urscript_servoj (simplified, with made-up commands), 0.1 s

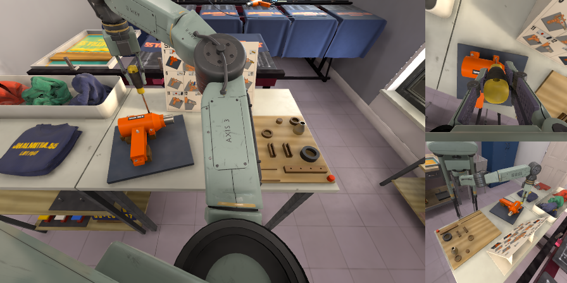R joints -16 114 -87 59 -73 101 32, 650 465 231, 5 5 -100, 71 -70 0, 30. Torso joints 611. Base. Head 20 50. Camera 228 26 536, 60 22 -77, 34 -94 0
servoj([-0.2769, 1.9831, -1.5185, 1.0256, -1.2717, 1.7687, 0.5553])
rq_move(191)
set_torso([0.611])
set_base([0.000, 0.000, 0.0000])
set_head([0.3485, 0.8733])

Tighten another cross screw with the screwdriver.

servoj([-0.2928, 2.0049, -1.5737, 1.0165, -1.2511, 1.7616, 1.0522])
rq_move(209)
set_base([0.000, 0.000, -0.0001])
